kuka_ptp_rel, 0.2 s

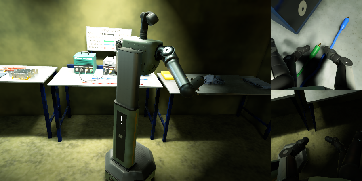R joints -51 45 38 132 -51 -8 139, 376 -344 1003, 60 41 -69, 57 -82 1, 43, tips 0 -31 144, 23 101 131, 0 30 146, -23 100 131. L joints 14 21 32 75 -66 -49 108, 607 468 895, 58 -15 -80, -26 -96 -1, 35, tips 0 27 145, 23 -103 129, 0 -25 147, -23 -101 131. Torso joints 866. Base. Camera -1166 -852 1669, 74 54 -41, 61 -79 7

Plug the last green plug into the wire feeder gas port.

R: GRIP(43.1)
L: PTP_REL {A1 0.93, A2 1.16, A3 -1.55, A4 -4.53, A5 1.96, A6 2.08, A7 -4.43}
L: GRIP(34.8)
